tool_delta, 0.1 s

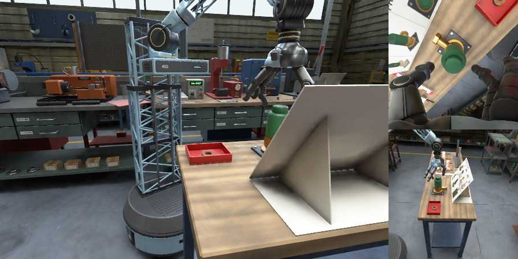R 288 94 627, 1 100 -1, -69 2 73, 88, tips 0 -57 177, 30 113 165, 0 55 179, -30 116 164. Camera 287, 0 29 96, 100 0 0

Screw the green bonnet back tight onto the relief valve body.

R500501468509506496501t500499500i500508493m500501500r500507495
